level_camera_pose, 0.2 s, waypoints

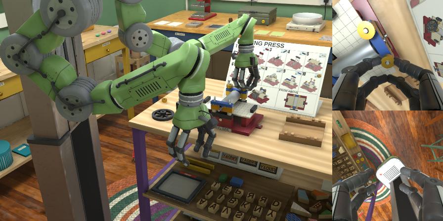R 46 519 809, 0 100 0, -81 0 -59, 48, tips 18 -32 146, 18 32 147, -18 32 146, -18 -32 147. L 310 580 1398, 5 99 -10, 89 0 45, 18, tips 18 16 146, 18 -17 146, -18 -5 142, -18 5 142. Base. Camera 715, -2 43 90, 100 4 0
R512630452500600500419500441048t500500500i500500500m500500500r500500500 L578645600505599490589500545018t500500500i500500500m500500500r500500500 B500500500

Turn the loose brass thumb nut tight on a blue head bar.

Rt500499500 L575645599500599488600500497003t500478490i500531484m500517490r500483490
